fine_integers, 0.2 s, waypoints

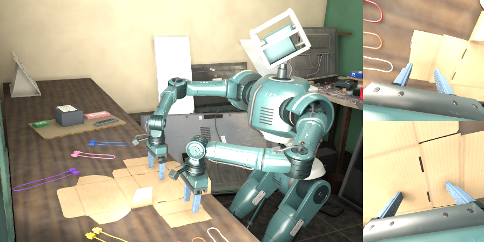R 518 -113 815, 0 0 -100, 2 -100 0, 110. L 522 234 853, 2 -9 -100, 0 -100 9, 55. Base. Camera 1025 1261 1516, -39 -87 -31, -92 40 3
51812,-11253,81473,-31411,-321,-9,10997,52156,23447,85257,30485,62,253,5548,0,0,0

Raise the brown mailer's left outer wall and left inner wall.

51806,-11161,79775,-31384,-361,39,11000,52941,25343,81022,30723,40,104,5548,-9,-9,0
